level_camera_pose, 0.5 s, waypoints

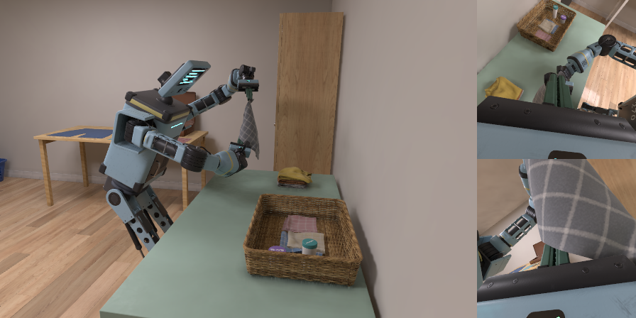R 17 365 1837, 5 -44 89, 97 23 5, 2. L 62 147 1833, 8 64 -76, -99 0 -11, 2. Base. Camera 622, 0 25 97, 100 -1 0
R504591709505456589597523505002 L516537708508564424401500489002 B500500500

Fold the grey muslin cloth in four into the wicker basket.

R505591709505456590597523505000 L515537708509564424401500489001
